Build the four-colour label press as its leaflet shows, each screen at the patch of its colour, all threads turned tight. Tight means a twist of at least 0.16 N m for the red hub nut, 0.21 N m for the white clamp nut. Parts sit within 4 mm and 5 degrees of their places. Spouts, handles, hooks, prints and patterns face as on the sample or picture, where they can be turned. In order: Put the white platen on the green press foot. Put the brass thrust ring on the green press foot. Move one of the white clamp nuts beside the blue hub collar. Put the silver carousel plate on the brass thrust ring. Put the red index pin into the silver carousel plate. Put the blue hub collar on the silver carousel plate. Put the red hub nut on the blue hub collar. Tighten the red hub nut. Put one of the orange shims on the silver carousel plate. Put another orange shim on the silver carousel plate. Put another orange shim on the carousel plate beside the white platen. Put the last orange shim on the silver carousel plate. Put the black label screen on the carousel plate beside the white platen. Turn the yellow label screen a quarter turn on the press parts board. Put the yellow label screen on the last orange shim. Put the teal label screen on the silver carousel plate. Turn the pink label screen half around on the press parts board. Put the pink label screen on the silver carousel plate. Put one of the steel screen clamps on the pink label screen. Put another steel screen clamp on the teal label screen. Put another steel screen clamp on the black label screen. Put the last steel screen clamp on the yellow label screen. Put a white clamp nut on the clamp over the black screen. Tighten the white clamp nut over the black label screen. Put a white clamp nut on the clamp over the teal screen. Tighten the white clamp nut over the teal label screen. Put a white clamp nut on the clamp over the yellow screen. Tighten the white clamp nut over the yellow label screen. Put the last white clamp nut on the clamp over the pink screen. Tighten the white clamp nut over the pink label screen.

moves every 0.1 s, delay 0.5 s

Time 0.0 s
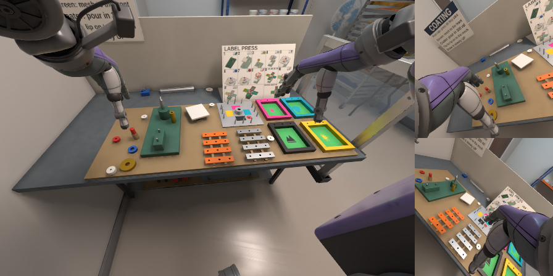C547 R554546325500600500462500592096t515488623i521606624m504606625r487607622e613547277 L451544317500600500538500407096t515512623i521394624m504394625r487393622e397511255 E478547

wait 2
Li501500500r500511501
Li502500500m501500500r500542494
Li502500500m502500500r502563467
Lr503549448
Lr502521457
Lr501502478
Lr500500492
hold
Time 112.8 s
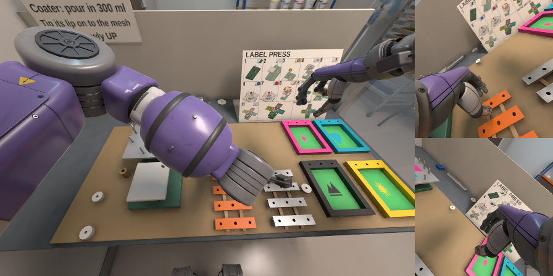C550 R569557330500600500470500595039t515520624i524574625m506573625r490540566e615550258 L516599302501600501504501400032t515477625i523430625m506430625r490460566e451523301 E498550

L500509500t500494500i500505500m500505500
L500505500t500495500i500505500m500505500
Lt501496499i500502500m500502499
L500501500t501488496i499505498m500505497r500500498
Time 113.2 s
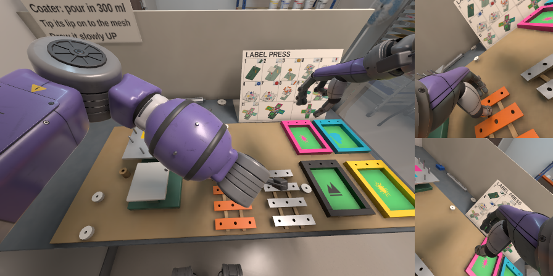C550 R569557330500600500470500595039t515520624i524574625m506573625r490540566e615550258 L516604302500600500504500400032t515477625i523430625m506430625r490460566e452526301 E497550

Lt502480493i499509497m500509496r500500497
L500501500t502478493i499510497m500510496r500500497
Lr500500497
Lr500500497
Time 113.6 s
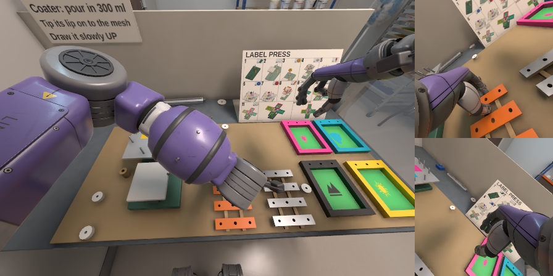C550 R569557330500600500470500595039t515520624i524574625m506573625r490540566e615550258 L516607302500600500504500400023t515472625i524434626m506434626r490460566e452528301 E497550

Lr500500497
Lr500500497
hold
L500494500r500499497e501493500
L500483501e498486500
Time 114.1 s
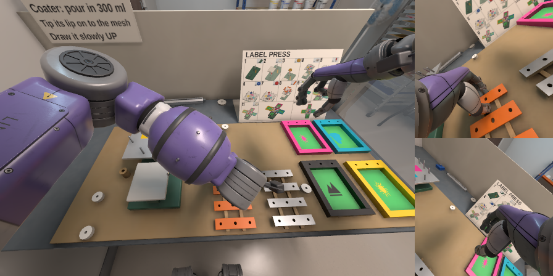C550 R569557330500600500470500595039t515520624i524574625m506573625r490540566e615550258 L516607302500600500504500400021t515471624i524435625m507435625r490460563e452528301 E497550

L496470504e491479499
L488460510r500499499e478472498
L481458517e468469496
L474461523e461471492
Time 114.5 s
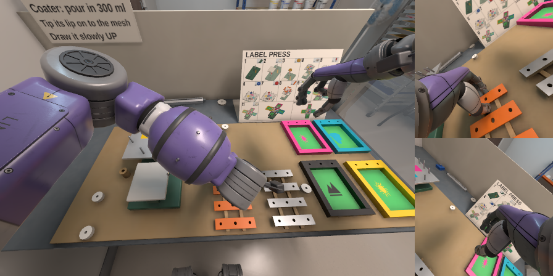C550 R569557330500600500470500595039t515520624i524574625m506573625r490540566e615550258 L516607302500600500504500400021t515471624i524435625m507435625r490460559e452528301 E497550

L469466527e457476489
L467470530500499500500e457479486
L464475533e457484484
L463478534
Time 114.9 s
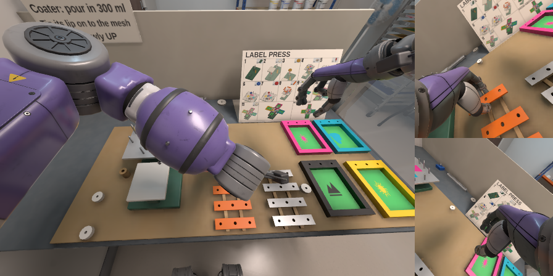C550 R569557330500600500470500595039t515520624i524574625m506573625r490540566e615550258 L513596304500600500504500400021t515471624i524435625m507435625r490458557e448520301 E497550

L461479535
L461485534
L461487535
L461488535e475499484
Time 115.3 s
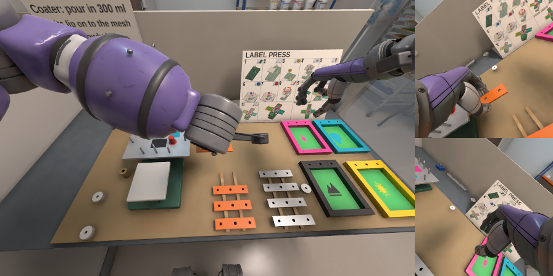C550 R569557330500600500470500595039t515520624i524574625m506573625r490540566e615550258 L501581315500600500504500400021t515471624i524435625m507435625r490458556e431509296 E497550

L459491536e478500485
L460494535e482504488
L461498535e486506491
L464503532
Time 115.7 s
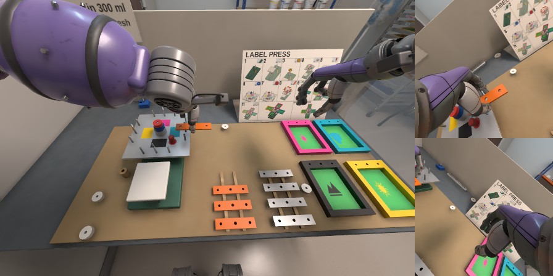C550 R569557330500600500470500595039t515520624i524574625m506573625r490540566e615550258 L485573329500600499504500400021t515471624i524435625m507435625r490458556e414506289 E497550

L471508526
L483512515
L492512507
hold
